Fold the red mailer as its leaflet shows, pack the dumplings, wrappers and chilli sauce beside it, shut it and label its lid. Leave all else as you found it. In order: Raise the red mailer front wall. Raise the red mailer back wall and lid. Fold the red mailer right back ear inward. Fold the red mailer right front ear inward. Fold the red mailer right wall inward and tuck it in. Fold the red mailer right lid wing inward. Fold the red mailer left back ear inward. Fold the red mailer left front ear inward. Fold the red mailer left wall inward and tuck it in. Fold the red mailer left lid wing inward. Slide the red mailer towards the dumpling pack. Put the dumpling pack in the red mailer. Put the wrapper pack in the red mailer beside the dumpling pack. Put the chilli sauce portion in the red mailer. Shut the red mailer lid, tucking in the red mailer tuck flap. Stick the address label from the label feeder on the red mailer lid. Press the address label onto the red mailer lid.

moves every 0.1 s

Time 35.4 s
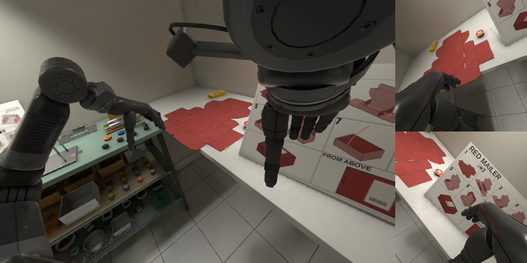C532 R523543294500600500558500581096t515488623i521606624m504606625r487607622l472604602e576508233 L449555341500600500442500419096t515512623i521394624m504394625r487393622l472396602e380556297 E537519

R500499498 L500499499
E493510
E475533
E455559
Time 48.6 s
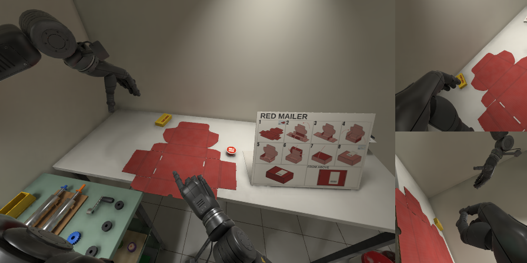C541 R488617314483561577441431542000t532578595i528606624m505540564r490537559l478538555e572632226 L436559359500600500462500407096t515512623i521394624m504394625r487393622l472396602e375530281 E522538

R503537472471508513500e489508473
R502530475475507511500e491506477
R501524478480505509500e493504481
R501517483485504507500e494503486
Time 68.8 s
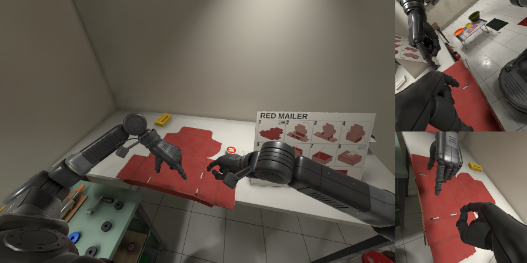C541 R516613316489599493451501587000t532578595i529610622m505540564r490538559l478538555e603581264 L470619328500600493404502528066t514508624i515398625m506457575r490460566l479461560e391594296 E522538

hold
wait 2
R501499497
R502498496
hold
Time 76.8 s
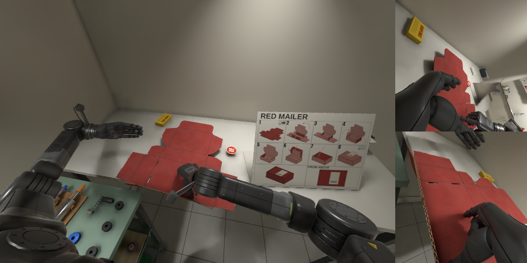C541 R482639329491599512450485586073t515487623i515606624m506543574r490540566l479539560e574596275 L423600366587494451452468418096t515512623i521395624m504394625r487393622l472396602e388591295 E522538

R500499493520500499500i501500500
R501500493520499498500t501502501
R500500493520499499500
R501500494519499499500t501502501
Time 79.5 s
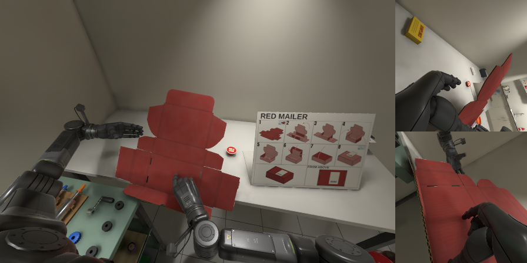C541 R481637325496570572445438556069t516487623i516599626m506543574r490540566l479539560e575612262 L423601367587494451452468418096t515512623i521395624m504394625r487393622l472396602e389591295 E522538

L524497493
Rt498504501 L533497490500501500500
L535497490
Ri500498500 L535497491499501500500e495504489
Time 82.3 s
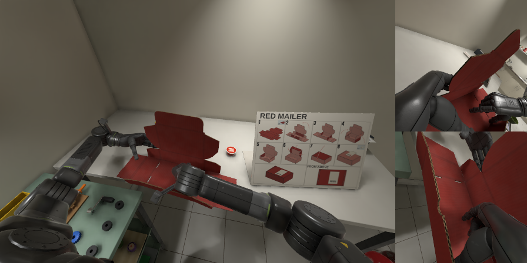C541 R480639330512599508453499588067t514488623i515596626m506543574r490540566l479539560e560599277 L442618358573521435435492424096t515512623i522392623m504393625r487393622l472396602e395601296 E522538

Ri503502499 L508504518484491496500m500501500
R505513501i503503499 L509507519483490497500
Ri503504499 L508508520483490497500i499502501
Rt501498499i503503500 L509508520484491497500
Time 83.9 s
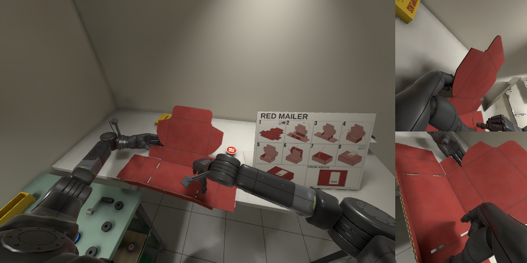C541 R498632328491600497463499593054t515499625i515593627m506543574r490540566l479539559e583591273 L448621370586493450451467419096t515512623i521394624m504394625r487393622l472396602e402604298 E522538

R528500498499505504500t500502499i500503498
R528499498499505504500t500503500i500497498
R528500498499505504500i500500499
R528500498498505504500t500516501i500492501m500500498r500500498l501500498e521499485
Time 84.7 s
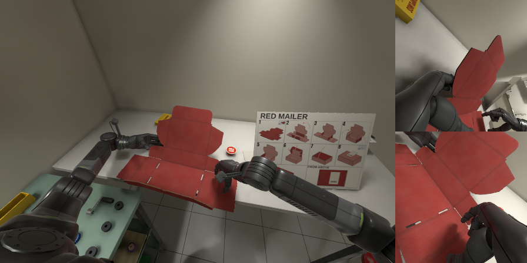C541 R519633328479598496476499597044t515507624i515589625m506544574r490540566l479539560e600592261 L448621370586493450451467419096t515512623i521394624m504394625r487393622l472396602e401604298 E522538

R527500498498505504500t500504500i500495500 L501498499
R519500498t500501500i500498500
Rt500513499i500488499m500500498r500500498l500500498
Rt499500500i500499500m499500500r500500499l500500499
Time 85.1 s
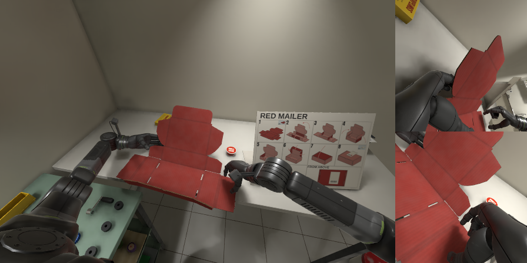C541 R526633328475597495481500598035t515513624i515581625m506544574r490540566l479539559e604592256 L448621371586493450451467419096t515512623i521394624m504394625r487393622l472396602e401603299 E522538

Rt500499500i500501500m500500501r500500501l500500501
Rt500496500m500500501r500500501l500500501
hold
hold
L500498498
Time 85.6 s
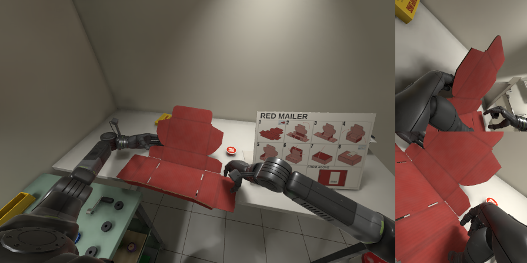C541 R526633328475597495481500598036t515512624i515581625m506544574r490540566l478539560e604592256 L448621371586493450451467419096t515512623i521394624m504394625r487393622l472396602e401603298 E522538

L500498497
hold
hold
hold
R501507498
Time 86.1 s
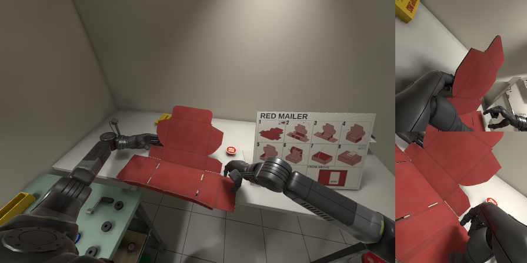C541 R526633328475597495481500598036t515512624i515581625m506544574r490540566l478539560e604592256 L448621370586493450451467419096t515512623i521394624m504394625r487393622l472396602e401604298 E522538

R502514497
R502518497
R501516498
R500513498
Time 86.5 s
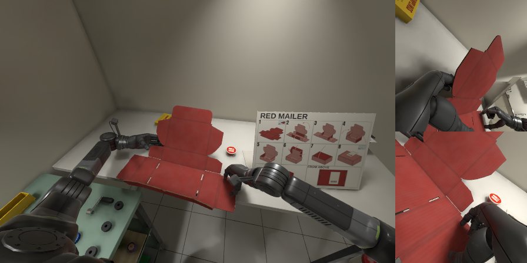C541 R526638327476597495481500598036t515512624i515581625m506544574r490540566l478539560e604595255 L448621370586493450451467419096t515512623i521394624m504394625r487393622l472396602e401604298 E522538

R500513498 L500497497501501500500
L497494489507504501500i500501500
Rt500502501 L493490481513508502500i500502500e487494493
R501513497500500500500 L491489476517510502500i500503500e484493491
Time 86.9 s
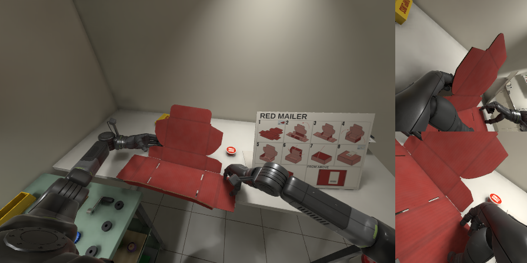C541 R526639328475597495480500598037t515510624i515581625m506544574r490540566l478539560e604595256 L446619367584498446447473419096t515512623i521395624m504394625r487393622l472396602e399603297 E522538

Rt500503501 L492490476518511503500i500503501
L493493478518510504500i499506502
Rt499504501i499501501 L494495480519509505500i499508503
Rt500504501 L495498482518509505500
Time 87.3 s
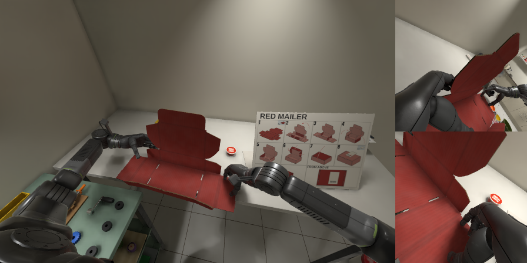C541 R526639328475597494480501598037t515511624i515581625m506544574r490540566l478539560e604595256 L443618358576517437438490422096t515512623i520399625m504394625r487393622l472396602e393601293 E522538

L495498483518509505500i500506501
R501514497t500504500 L495499485517510506500
Rt500504500 L495500486517510507500i501502500
Ri499502499 L495501488516511508500i501503501
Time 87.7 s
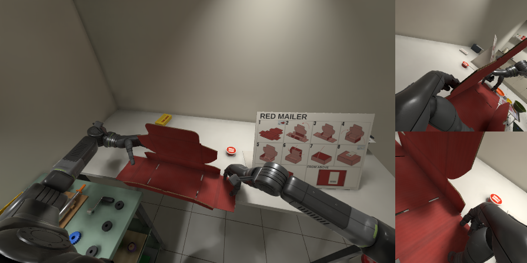C541 R526639328475597495480500598037t514511625i515581626m506544574r490540566l478539560e604595256 L440618352566538435429502430096t515512623i520402626m504394625r487393622l472396602e390599291 E522538

L496503488516512508500i501504501
Rt501505500 L497504489516513507500
L499507490515513506500
L500509492514514505500i500503501
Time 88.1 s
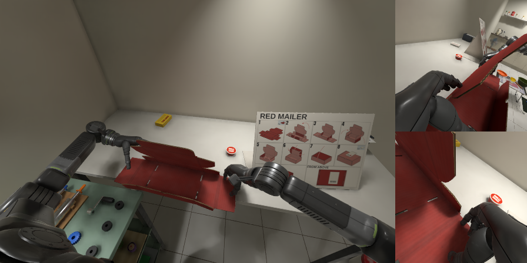C541 R526639328475597494480501598037t515511624i515582625m506544574r490540566l478539560e604595256 L438620348552556435419508442096t515512623i521404626m504394625r487393622l472396602e388597290 E522538

L502511493513515504500i499502500
L503512494513516503500
Ri500499501 L504514495513516502500i499501500
Rt501505501 L503515497509512502500
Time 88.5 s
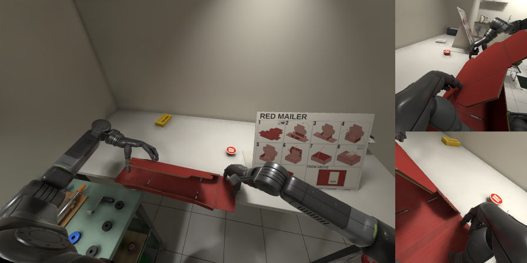C541 R526639328476597494480501598037t515511624i515582625m506544574r490540566l478539560e604595256 L437626345535571439408514463096t515512623i521405626m504394625r487393622l472396602e390597292 E522538

L502517498505507502500
L501518500
Rt500505500i500497500 L501519500
Rt501510499i501490499m500500497r500500498l501500498 L502515500
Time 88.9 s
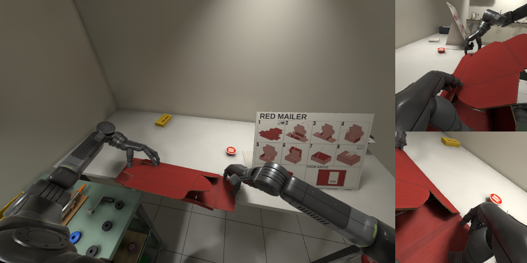C540 R526639328476597495480500598036t515512625i515582626m506544574r490540566l478539560e604595256 L437631345531574441406516470096t515512623i524401626m504394625r487393622l472396602e392599294 E522538

Rt501517498i502483498r500500497 L502511499i496506501
Rt501519497i501482497m500500497r500500497l501500497 Li495507502
Rt501514499i500494499m500500497r500500497 L502508499499500503500
Rt500501500i499512501m500500502r500500502l500500502 Li494507501
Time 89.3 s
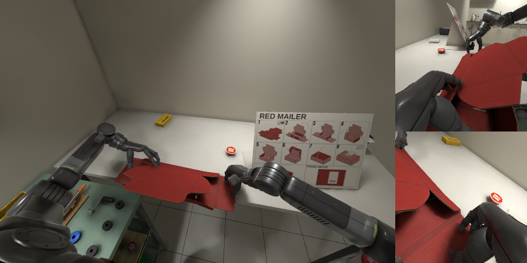C540 R526639328476597494480501598025t515515624i516565624m506544570r490540563l479539557e603595257 L437632345533574441406517470096t515512623i525401626m504394625r487393622l472396602e392599294 E522538

Rt500497501i499516502m500499503r500500502l500500502 Lm499500501
Rt500497501i499513501r500500502 Li493506501
Ri499512501m500500502r500500502l500500501
Ri499510501 Li492507501
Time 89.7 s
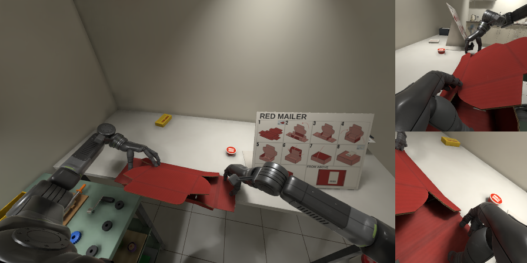C540 R526639328476597494480501598034t515512624i515578625m506543573r490540565l479539559e603595256 L437632345533574441406517470096t515512623i523401626m504393626r487393622l472396602e392600294 E522538

Ri499509500m500501501
Lm500501500
Li494507501
hold
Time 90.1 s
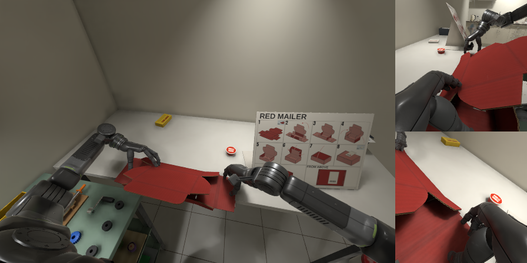C540 R526639328475597494480501598039t515511624i515586625m506544574r490540566l479539559e603595256 L437632345532574441406517470096t515512623i520401626m504394626r487393622l472396602e392599294 E522538

Ri500501500
Ri500499500
hold
Ri500498500 Li496507501
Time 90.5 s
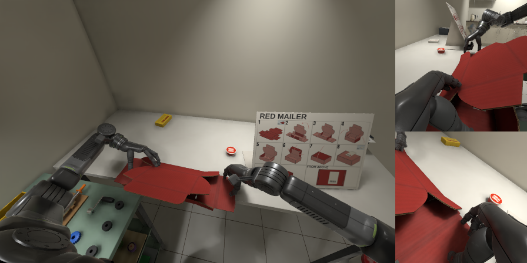C540 R526639328476597494480501598039t515511624i515586625m506544574r490540566l479539559e603595256 L437632345532574441406517470096t515512623i519401626m504394626r487393622l472396602e392600293 E522538

Ri500497500 Lm500500499
Rt499501501 Li497507501
Ri500496501
hold
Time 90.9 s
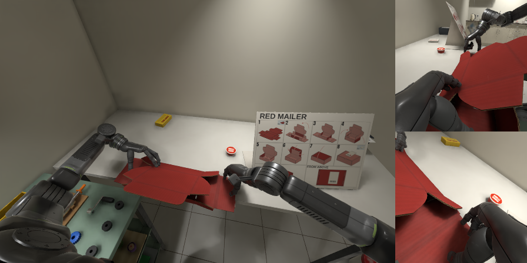C540 R526639328476597494480501598038t515511625i515584625m506544574r490540566l479539559e603595256 L437633345532574441406517470096t515512623i520401626m504394625r487393622l472396602e392600293 E522538

Rt499502500i500496500 Li497507501m500500501
hold
Ri501496499 Li498508501
hold
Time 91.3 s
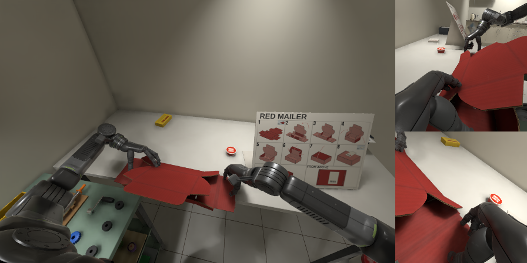C541 R526639328475597495480500598037t515511624i515582625m506544574r490540566l479539559e603595256 L437633345532574441406517470096t515512623i520401626m504393625r487393622l472396602e392600293 E522538

Li498508502
Rt500503500
hold
Ri500500501
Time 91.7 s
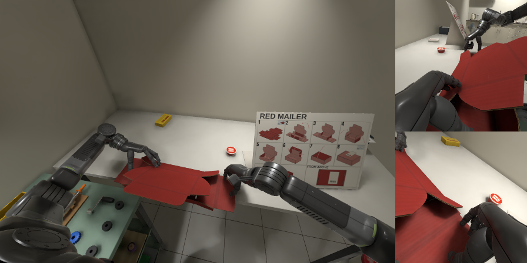C541 R526639328476597494480501598036t515511624i515580625m506544574r490540566l479539559e603595256 L437633345532574441406516470096t515512623i520401626m504393625r487393622l472396602e392599293 E522538

Li498507501m499501500
Li498506501
Rt499504501i499501500
hold
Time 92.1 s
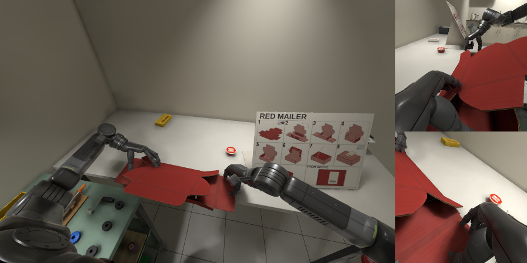C540 R526639328475597495480500598036t515511624i515580626m506544574r490540566l479539559e603595256 L437633345532574441406516470096t515512623i521401626m504394625r487393622l472396602e392599293 E522538

Ri499502500 Li498505501
Ri500502500
hold
Ri500502500
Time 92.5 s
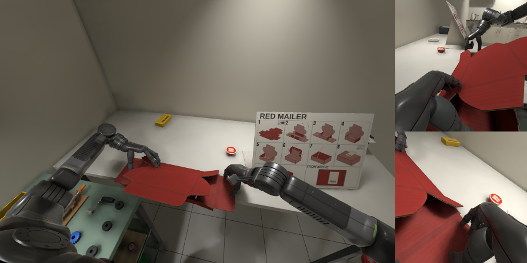C540 R526639328475597494480501598035t515512625i515580625m506544574r490540566l479539559e603595256 L437633345532574441406516470096t515512623i521401626m504393625r487393622l472396602e392599293 E522538

Ri500503500
hold
Li498505501
hold
Li498504501
Ri500503500 Lm500501500
Rt500503500
Li498504500
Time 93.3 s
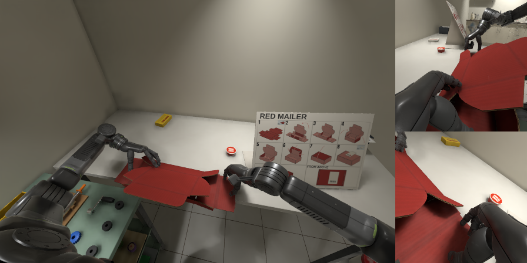C540 R526639328476597494480501598036t515512625i515582625m506544574r490540566l479539559e603595256 L437633345532574441406516470096t515512623i521401626m504393625r487393622l472396602e392599293 E522538

Li498503500
Ri499502500
hold
L501501500i497504501m500502501
L501495500i497505501
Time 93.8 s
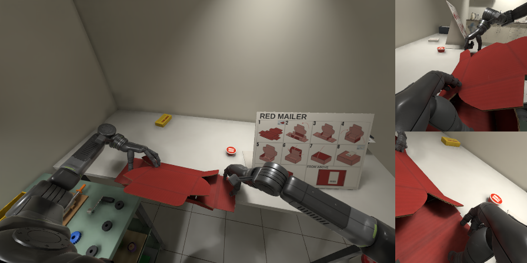C540 R526639328476597494480501598036t515512624i515582625m506544574r490540566l479539559e603595256 L437633345531574441406516470096t515512623i521400626m504393625r487393622l472396602e392599293 E522538

L501488500500499502500
L499483503504498499500i499505501
L497482506508497496500m500499500
Rt501504500 L496484509512496493500e490495492
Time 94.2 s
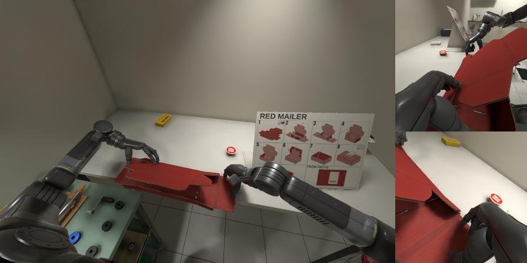C541 R526639328475597494480501598036t515512624i515581625m506544574r490540566l479539559e603595256 L437628345534576445407519469096t515512623i518404626m504395626r487393622l472396602e389598292 E522538

L496486513515497493500i501502500
Rt501505501 L495487520516501494500
L495489527517505496500i502501501
L495492534516507499500i502498500
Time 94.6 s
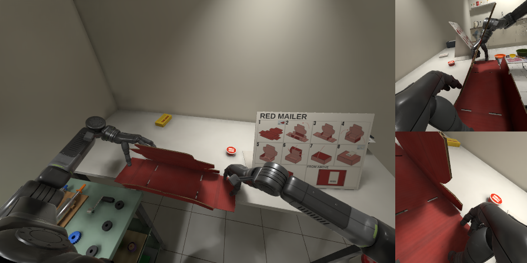C541 R526639328476597494480501598036t515512625i515582625m506544574r490540566l479539559e604595256 L435623353541583462409533475096t515512623i520405627m504394626r487393622l472396602e389596293 E522538

L495494539516506502500i502497499
Ri500501500 L495497544515501503500i501492498
L495500544514496503500i500491498
L497501530
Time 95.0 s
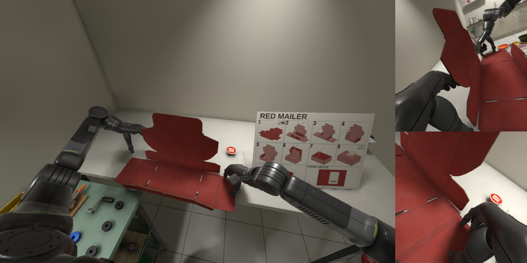C541 R526639328476597494480501598036t515512625i515582625m506544574r490540566l479539559e604595256 L432622369538590478408535484096t515512623i521396625m504394626r487393622l472396602e397593304 E522538

L499500513504498501500
Rt500505500
hold
Ri500501501
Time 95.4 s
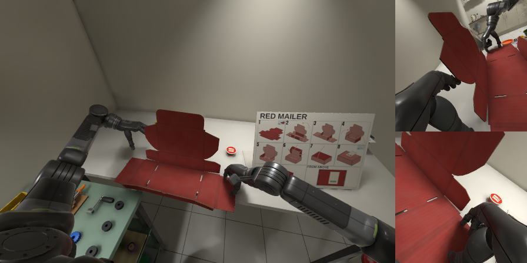C541 R526639328476597494480501598036t515512625i515582625m506544574r490540566l479539559e604595256 L432622373537591482408535484096t515512623i521395624m504394626r487393622l472396602e398592306 E522538

hold
L501500501
Rt500505499 L501501503
Ri500501500
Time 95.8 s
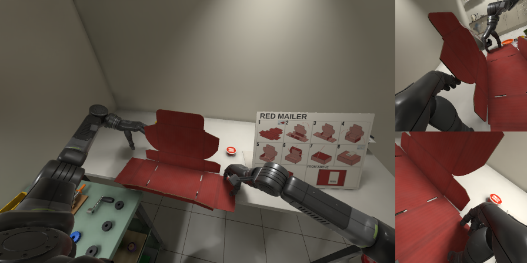C541 R526639328475597495480500598036t515511624i515582626m506544574r490540566l479539559e604595256 L432622373537591482408535484096t515512623i521395624m504394626r487393622l472396602e398592306 E522538

hold
Rt500506500
Ri500502499
Rt500507500
Rt500507501 L493500500t500499500r500501500
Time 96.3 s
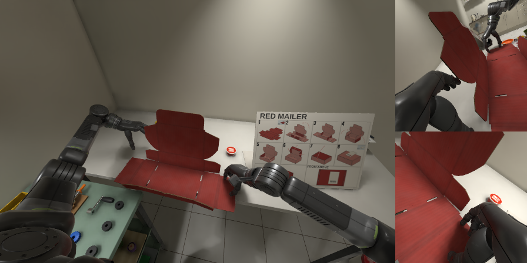C541 R526639328475597495480500598037t515511624i515582625m506544574r490540566l479539559e604595256 L432622373537591482408535484096t515512623i521395624m504394626r487393622l472396602e399592306 E522538

Ri500501500 L473499497502500501500
L460497491505501502500t500497501r500504500l500502501
L466494481509504503500i500503501m500503500r500503500
Rt499507500 L483492472513506504500t500495501i500504501m500504499r500503500l500502501
